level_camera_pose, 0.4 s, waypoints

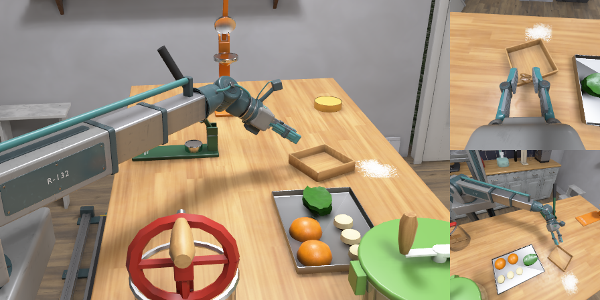R 173 592 1308, 81 57 15, 20 -3 -98, 28. Camera 689, 0 44 90, 100 1 0
R543648577581557515520497402028

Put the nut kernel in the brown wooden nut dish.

R562655576582557507508500400022
